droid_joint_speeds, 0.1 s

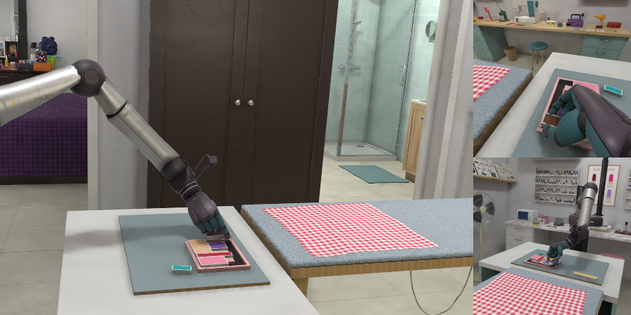R joints -6 73 -10 64 119 -43 -12, 736 -140 49, 56 -15 -81, -25 -97 1, 8, tips 15 32 124, 15 65 125, 7 45 63, -10 42 56, -22 41 51. Torso joints 762. Base. Camera 20 -1380 604, 50 84 -23, 86 -50 6

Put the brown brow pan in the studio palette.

[-0.02, 0.04, -0.03, -0.02, -0.04, 0.00, 0.01, 1.00, 0.000, 0.000, 0.000, 0.000, 0.000, 0.000, 0.000, 0.000, 0.000, 0.000, 0.000, 0.000, 0.000, 0.000, 0.000, 0.000, 0.000, 0.000, 0.00]
